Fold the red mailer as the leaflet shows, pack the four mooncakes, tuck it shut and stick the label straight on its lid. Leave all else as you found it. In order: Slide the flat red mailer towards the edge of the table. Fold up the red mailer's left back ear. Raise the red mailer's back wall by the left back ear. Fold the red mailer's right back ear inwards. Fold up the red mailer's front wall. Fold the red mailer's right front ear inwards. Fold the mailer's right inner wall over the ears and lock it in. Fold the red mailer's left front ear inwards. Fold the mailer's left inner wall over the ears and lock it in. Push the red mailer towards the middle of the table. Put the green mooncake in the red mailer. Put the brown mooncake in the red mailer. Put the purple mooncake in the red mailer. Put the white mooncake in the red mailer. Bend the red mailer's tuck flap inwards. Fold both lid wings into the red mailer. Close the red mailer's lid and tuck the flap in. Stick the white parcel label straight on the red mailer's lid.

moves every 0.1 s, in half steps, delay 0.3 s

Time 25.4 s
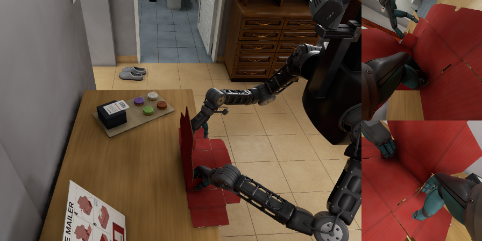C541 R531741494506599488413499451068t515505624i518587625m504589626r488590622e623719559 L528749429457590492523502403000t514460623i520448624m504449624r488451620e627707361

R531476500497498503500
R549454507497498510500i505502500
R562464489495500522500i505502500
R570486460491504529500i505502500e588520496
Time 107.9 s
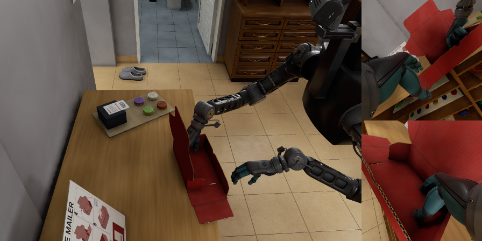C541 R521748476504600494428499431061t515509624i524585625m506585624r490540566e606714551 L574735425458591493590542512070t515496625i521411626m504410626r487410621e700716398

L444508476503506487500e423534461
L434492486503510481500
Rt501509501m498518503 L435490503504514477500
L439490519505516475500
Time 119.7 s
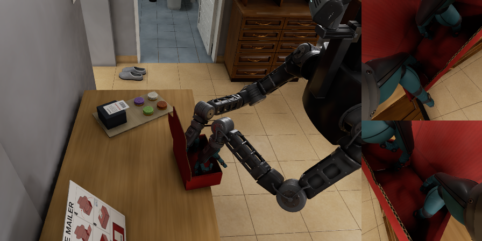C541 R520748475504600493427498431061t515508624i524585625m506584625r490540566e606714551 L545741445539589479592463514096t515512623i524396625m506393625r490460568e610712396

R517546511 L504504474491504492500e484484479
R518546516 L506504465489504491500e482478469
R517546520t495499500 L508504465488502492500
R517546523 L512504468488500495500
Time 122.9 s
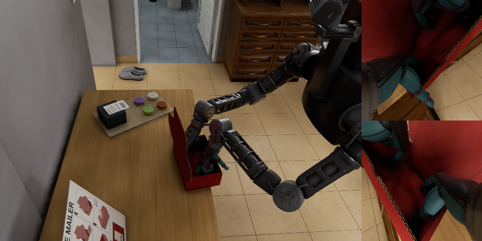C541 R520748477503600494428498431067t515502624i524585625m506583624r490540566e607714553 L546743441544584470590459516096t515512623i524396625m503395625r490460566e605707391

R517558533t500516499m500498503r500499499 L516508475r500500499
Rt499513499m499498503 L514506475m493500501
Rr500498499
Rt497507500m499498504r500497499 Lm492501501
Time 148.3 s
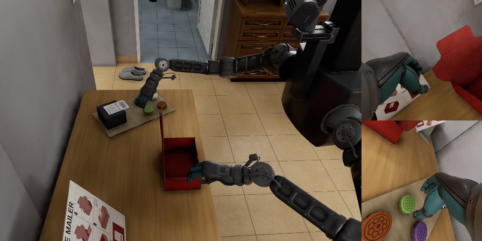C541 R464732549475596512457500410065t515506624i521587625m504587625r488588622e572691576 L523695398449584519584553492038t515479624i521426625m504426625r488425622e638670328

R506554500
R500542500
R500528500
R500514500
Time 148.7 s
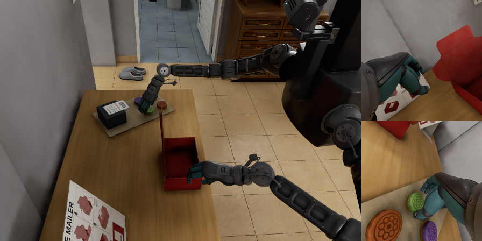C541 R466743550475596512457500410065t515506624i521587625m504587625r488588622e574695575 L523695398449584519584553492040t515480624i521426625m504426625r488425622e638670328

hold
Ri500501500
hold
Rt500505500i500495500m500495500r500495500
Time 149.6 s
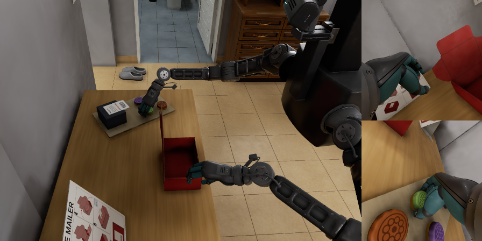C541 R465746549474596511457499410058t515510624i521585625m504583626r488583622e574696574 L523695398449584519584553492040t515480624i521426625m504426625r488425622e638670328

Rm500495500r500495500
Ri500499500m500495500r500495500
Ri500501500m500498500r500495500
Rt500506500i500498500r500500499
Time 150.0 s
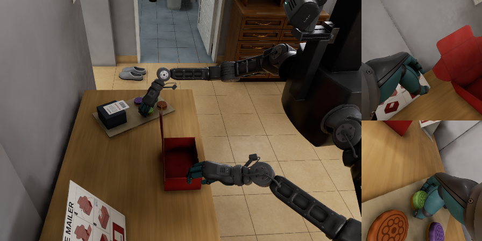C541 R465746549474596511457499410057t515508624i521585626m504577626r488577622e574696574 L523695398449584519584553492040t515480624i521426625m504426625r488425622e638670328

Rt500509500i500496500m500499499r500502500
hold
Rt500507500i500494500m500496499r500499500
Rm500494499
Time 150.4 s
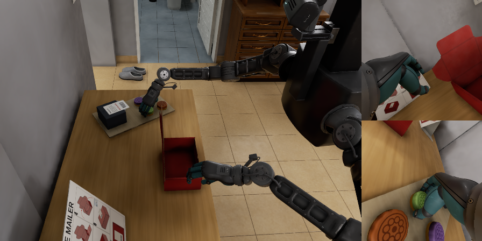C541 R465746549474596511457499410055t515511625i521585625m504577626r488575621e574696574 L523695398449584519584553492040t515480624i521426625m504426625r488425622e638670328

Rm500493499
Rt500506499i500494500r500499500
hold
hold
hold
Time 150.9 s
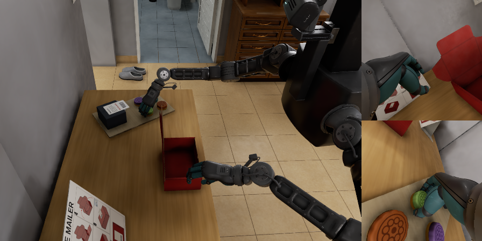C541 R465746549474596511457499410053t515512625i521584625m504576626r488574621e574696574 L523695398449584519584553492040t515480624i521426625m504426625r488425622e638670328

hold
R502498504
R502476504
R506444500
R511412491t498507500i500498500m501493499r500498500
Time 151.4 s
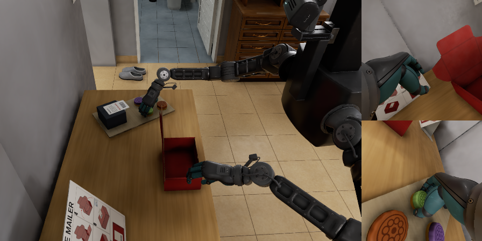C541 R465745549475596511457499410050t516513624i520580625m504576626r488573621e574696574 L523695398449584519584553492040t515480624i521426625m504426625r488425622e638670328

R529410475500496500500
R557438451498492499500
R581470432498490499500
R592488423498490499500
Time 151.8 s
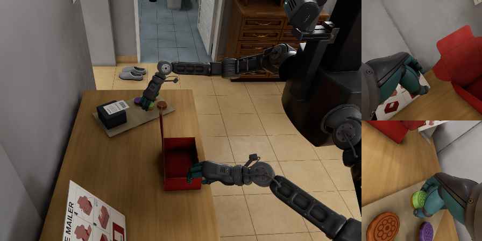C541 R470729546474596511459500409049t515512624i521578625m504575626r488572621e576692579 L523695398449584519584553492040t515480624i521426625m504426625r488425622e638670328

R589490423498488499500
R587490425500488500500
R586490423500488500500
R581492417498488499500
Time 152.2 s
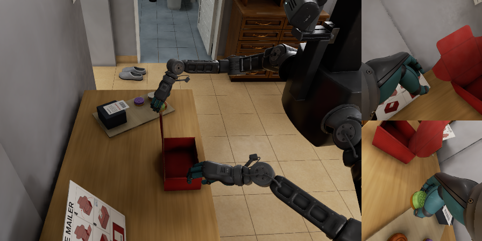C541 R486726532474596509465500406049t515513625i521578625m504575626r488571621e586693586 L523695398449584519584553492040t515480624i521426625m504426625r488425622e638670328

R569492409498486499500
R554494399498484499500t500508499m500493498
R542496394498484499500
R532496388498486499500
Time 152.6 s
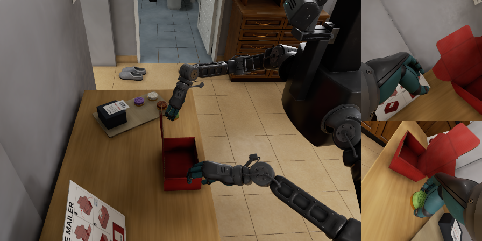C541 R503724514473596507474500403049t515513625i521578625m504575626r488571621e590695587 L523695398449584519584553492040t515480624i521426625m504426625r488425622e638670328

R520498386500488500500
R503500385500492500500
R490500384500494500500
R485500385499494502500
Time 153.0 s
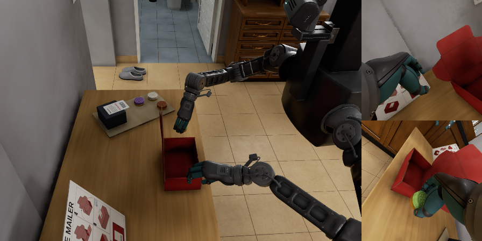C541 R510724490473596505484500401049t515513624i521578625m504575626r488571621e583701576 L523695398449584519584553492040t515480624i521426625m504426625r488425622e638670328

R486500386499494502500
R488502385500494500500
R486514393500494500500
R484546413499494502500
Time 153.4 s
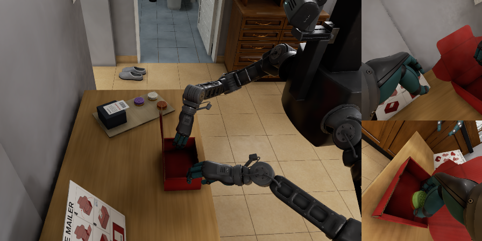C541 R508724462473596503489500401048t515513624i521578625m504575626r488571621e571706556 L523695398449584519584553492040t515480624i521426625m504426625r488425622e638670328

R484578442
R485602474
R488598495
R493564505
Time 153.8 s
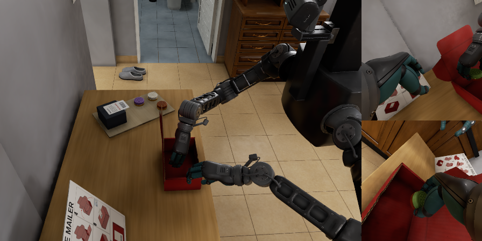C541 R504733446472596503492501400048t515513624i521578625m504575626r488571621e567707541 L523695398449584519584553492040t515480624i521426625m504426625r488425622e638670328

R497528503
R499514502
R500510500
R502506501
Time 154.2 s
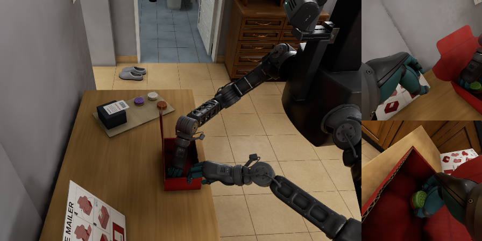C541 R503747445472596502492500400048t515513624i521578625m504575626r488571621e570710539 L523695398449584519584553492040t515480624i521426625m504426625r488425622e638670328

hold
hold
R500500500500500500500
hold
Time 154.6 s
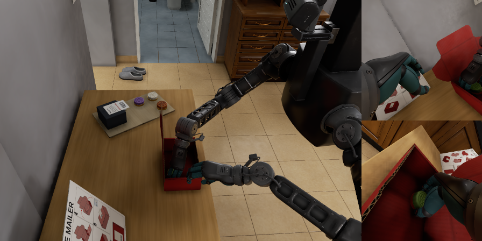C541 R502748445472596502492499400048t515513624i520578625m504575626r488571621e570710539 L523695398449584519584553492040t515480624i521426625m504426625r488425622e638670328

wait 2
Rt500505500m500495499
Rt500501500m500499500
Rt500499500i500501500m500501500r500501500
Rt500497500i500504500m500504500r500504500
Rt500495500i500506500m500507500r500507500
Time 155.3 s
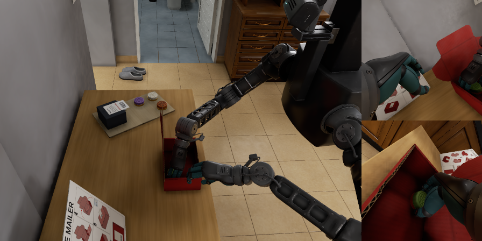C541 R502748445472596502492499400050t515512624i520578625m504576626r488571621e570710539 L523695398449584519584553492040t515480624i521426625m504426625r488425622e638670328

Rt500492500i500511500m500513499r500514500
Rt500496500i500510500m500509499r500513500
Rt500499500i500504500m500504499
Ri500499500r500503500
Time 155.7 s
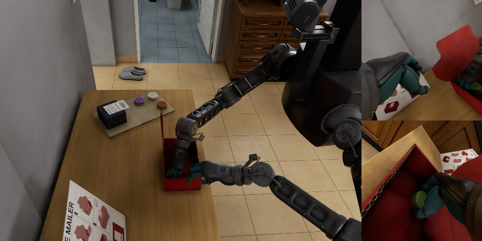C541 R502748445472596502492499400062t515507624i520584625m504583626r488579621e570710539 L523695398449584519584553492040t515480624i521426625m504426625r488425622e638670328

Rt500501500
R503490500
R507448501501500498500
R512406508
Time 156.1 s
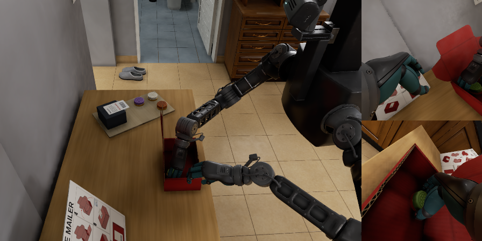C541 R503748445472596502492500400067t515506624i520588625m504588625r488588621e570710539 L523695398449584519584553492040t515480624i521426625m504426625r488425622e638670328

R514392527
R516410553500502500500
R517446585500504500500
R518478609501506498500
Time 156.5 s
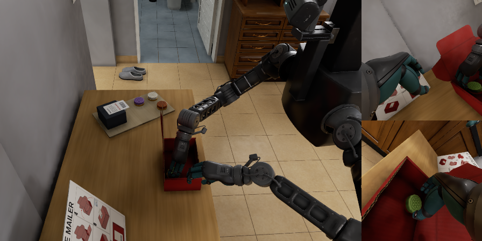C541 R505729449472596502492500400067t515506624i520588625m504588625r488588621e567707542 L523695398449584519584553492040t515480624i521426625m504426625r488425622e638670328

R516494621500506497500
R513498621500506497500
R511498620500506500500
R508498620500508500500
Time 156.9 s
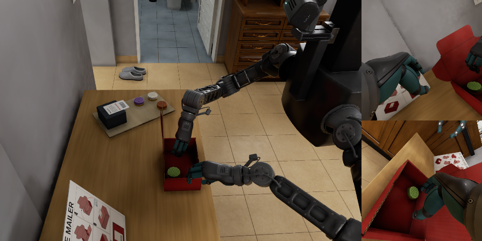C541 R509724472473596503488500401066t515506624i520588625m504588625r488588621e573705560 L523695398449584519584553492040t515480624i521426625m504426625r488425622e638670328

R494500621501510498500e552466578
R479502618501512498500
R464504614501516498500
R457504613501516498500
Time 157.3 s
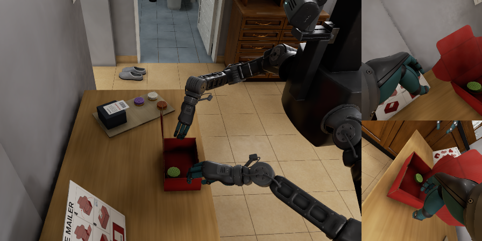C541 R510724495473596504483500401066t515506624i520588625m504588625r488588621e585699580 L523695398449584519584553492040t515480624i521426625m504426625r488425622e638670328

R452508612500514500500
R452512612502514501500
R452516612502514501500
R451518610502512501500
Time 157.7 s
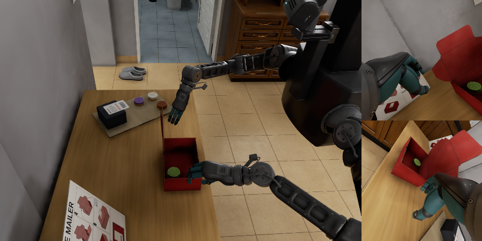C541 R500725523474596507471499404066t515506624i520588625m504588625r488588621e591691590 L523695398449584519584553492040t515480624i521426625m504426625r488425622e638670328

R452520609501512498500
R452518609501512498500
R451516610502512501500
R456516602502510501500
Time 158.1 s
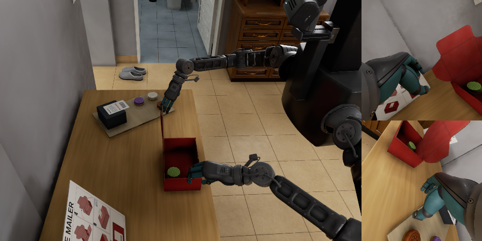C541 R492728544475596510463500407066t515506624i520588625m504588625r488588621e593687594 L523695398449584519584553492040t515480624i521426625m504426625r488425622e638670328

R475512560
hold
R501500498
R501500498
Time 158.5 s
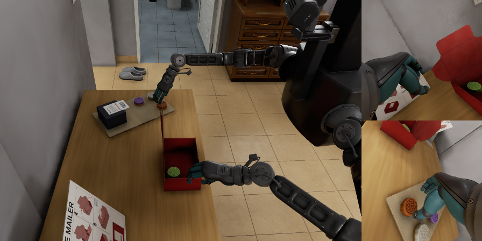C541 R483731564475596511457500410066t515506624i520588625m504588625r488588622e591686593 L523695398449584519584553492040t515480624i521426625m504426625r488425622e638670328

R499504502
R499526502
R500548503
R502560501
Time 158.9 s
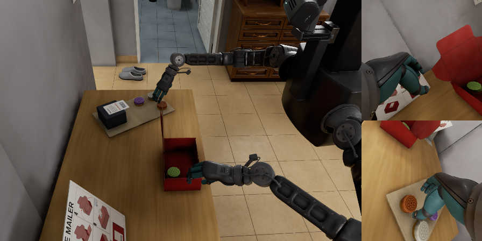C541 R483732564475596512457500410066t515506624i520588625m504588625r488588621e591686593 L523695398449584519584553492040t515480624i521426625m504426625r488425622e638670328

R502556501
R499544502
R499530502
R498514499
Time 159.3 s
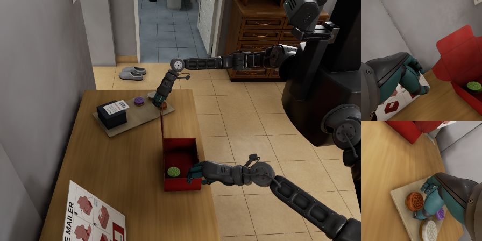C541 R483744564475596512457500410066t515506624i520588625m504588625r488588621e591690590 L523695398449584519584553492040t515480624i521426625m504426625r488425622e638670328

hold
Ri501500500
hold
Rt500505500i500494500m500495500r500495500
hold
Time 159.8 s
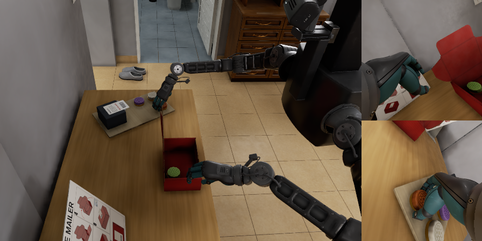C541 R483746564475596511457499409066t515506624i521587625m504588625r488588622e591692589 L523695398449584519584553492040t515480624i521426625m504426625r488425622e638670328

Rt500505500i500494500m500495500r500495500
Rt500504500i500494500m500495500r500495500
Rt500504500m500495500r500495500
Rt500504500m500495500r500495500
Rt500504500i500499500m500495500r500495500
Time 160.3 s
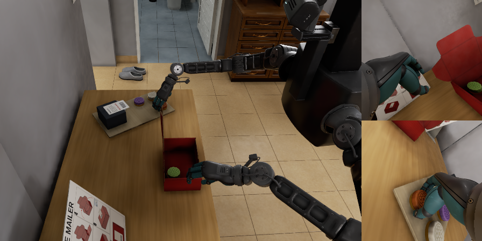C541 R483746563475596511457499410058t515511624i521585625m504582625r488582622e591692589 L523695398449584519584553492040t515480624i521426625m504426625r488425622e638670328

Rt500503500i500497501m500499500r500498500
Rt500507499i500495500
hold
Ri500493500m500497499r500499500
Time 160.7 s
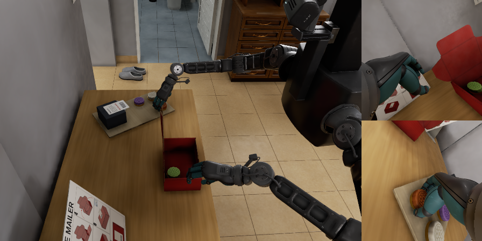C541 R483746564475596511457499410053t515513625i521585625m504578626r488576622e591692589 L523695398449584519584553492040t515480624i521426625m504426625r488425622e638670328

Rm500494499
hold
Rt499504500
Ri500493500r500499500
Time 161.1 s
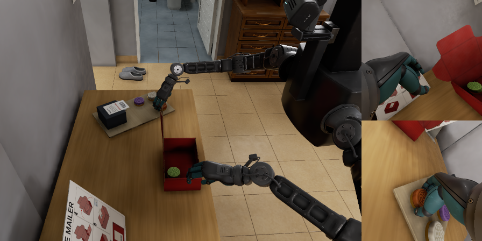C541 R483746563474596511457499410051t516516624i521585625m504580625r488576622e591692589 L523695398449584519584553492040t515480624i521426625m504426625r488425622e638670328

Rt499505500
R503502505
R503482505
R503454503
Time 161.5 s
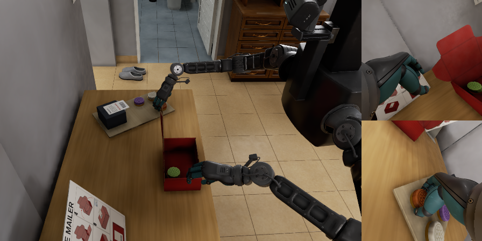C541 R483746563474596511457499410051t516516624i521584625m503579625r488575622e591692589 L523695398449584519584553492040t515480624i521426625m504426625r488425622e638670328

R503418490t499507499r500499500
R510406472500498500500
R525430443500494500500
R540464413500492500500
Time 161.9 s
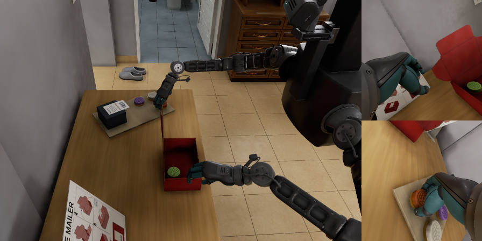C541 R483740564475596512457500410049t515515625i521581625m504578625r488574622e592688592 L523695398449584519584553492040t515480624i521426625m504426625r488425622e638670328

R547484398500492500500
R548490397498492499500
R547492398498490499500
R547492398498490499500
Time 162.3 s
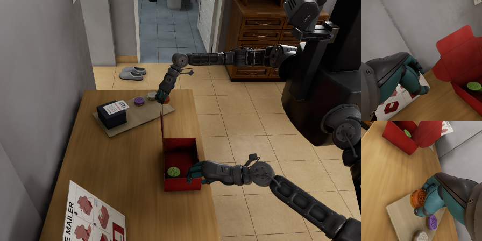C541 R491726547474596511462500408048t515516624i521581625m504578625r488573622e594686595 L523695398449584519584553492040t515480624i521426625m504426625r488425622e638670328

R545490397500490500500
R545490397499490502500
R543492397497488500500
R540496397498486499500
